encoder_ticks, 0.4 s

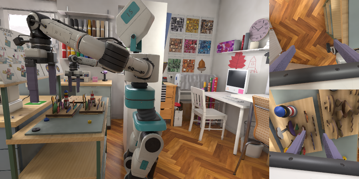R joints 92 37 -83 79 -90 98 -31, 543 -231 184, 0 0 -100, -96 29 0, 56. L joints 106 65 -83 87 96 -111 24, 456 419 288, 0 0 -100, 0 -100 0, 128. Torso joints 387. Base. Camera 172 999 416, -10 -98 -17, -99 9 4
3091,2474,1101,2949,1022,3162,1693,56,3256,2787,1099,3039,3142,779,2319,128,387,0,0,2048

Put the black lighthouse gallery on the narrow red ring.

3091,2469,1101,2946,1021,3162,1695,56,3256,2790,1100,3040,3142,779,2316,128,387,0,0,2168
